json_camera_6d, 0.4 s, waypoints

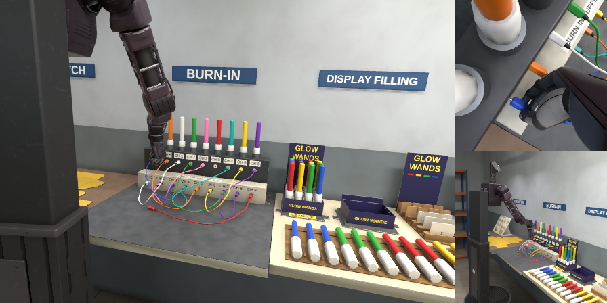R -340 43 1142, -63 62 47, 69 72 -2, 6, tips 13 29 104, 20 49 105, 5 47 105, -9 34 55, -18 32 50. Base. Camera 421, 5 -98 -20
{"arm": {"position": [-0.340, 0.043, 1.142], "rotation": [0.351, -0.314, 0.882, 0.691, 0.723, -0.017], "gripper": 0.006, "thumb": [0.013, 0.029, 0.104], "index": [0.020, 0.049, 0.105], "middle": [0.005, 0.047, 0.105], "ring": [-0.009, 0.034, 0.055], "little": [-0.018, 0.032, 0.050]}, "base": [0.000, 0.000, 0.000]}

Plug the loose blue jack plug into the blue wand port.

{"arm": {"position": [-0.340, 0.040, 1.145], "rotation": [0.351, -0.314, 0.882, 0.691, 0.723, -0.017], "gripper": 0.000, "thumb": [0.018, 0.067, 0.082], "index": [0.016, 0.028, 0.095], "middle": [0.004, 0.029, 0.094], "ring": [-0.009, 0.034, 0.051], "little": [-0.017, 0.033, 0.047]}, "base": [0.000, 0.000, 0.000]}
